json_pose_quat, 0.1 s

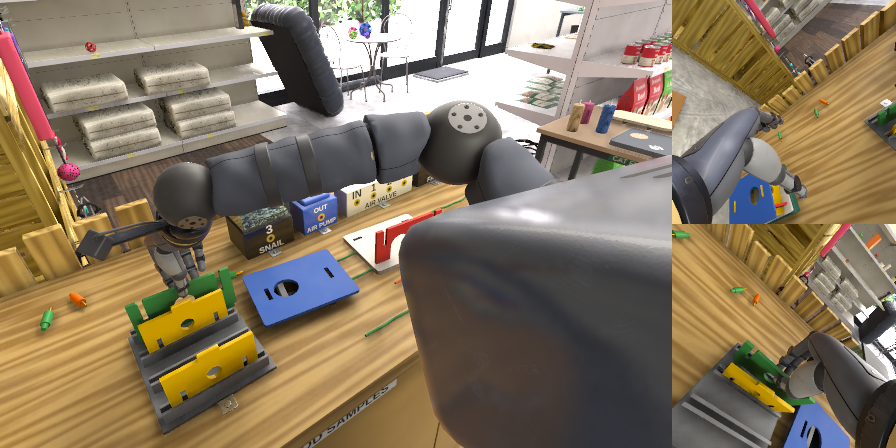R 606 80 91, 0 0 -100, 99 14 0, 2, tips 15 37 124, 21 55 126, 4 53 125, -13 50 122, -27 51 109. L 581 340 250, 0 0 -100, -100 0 0, 96, tips 15 12 123, 21 -106 124, 4 -106 125, -13 -107 122, -28 -104 102. Camera 91 129 501, 69 -46 -56, -57 -82 -3
{"right": {"position": [0.606, 0.080, 0.091], "rotation": [0.001, -0.656, -0.755, 0.001], "gripper": 0.002, "thumb": [0.015, 0.037, 0.124], "index": [0.021, 0.055, 0.126], "middle": [0.004, 0.053, 0.125], "ring": [-0.013, 0.050, 0.122], "little": [-0.027, 0.051, 0.109]}, "left": {"position": [0.581, 0.340, 0.250], "rotation": [0.000, 0.707, -0.707, 0.000], "gripper": 0.096, "thumb": [0.015, 0.012, 0.123], "index": [0.021, -0.106, 0.124], "middle": [0.004, -0.106, 0.125], "ring": [-0.013, -0.107, 0.122], "little": [-0.028, -0.104, 0.102]}}

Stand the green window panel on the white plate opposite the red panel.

{"right": {"position": [0.606, 0.075, 0.130], "rotation": [0.000, -0.656, -0.755, 0.000], "gripper": 0.000, "thumb": [0.016, 0.047, 0.121], "index": [0.020, 0.048, 0.124], "middle": [0.004, 0.052, 0.124], "ring": [-0.012, 0.048, 0.121], "little": [-0.028, 0.051, 0.109]}, "left": {"position": [0.580, 0.340, 0.250]}}
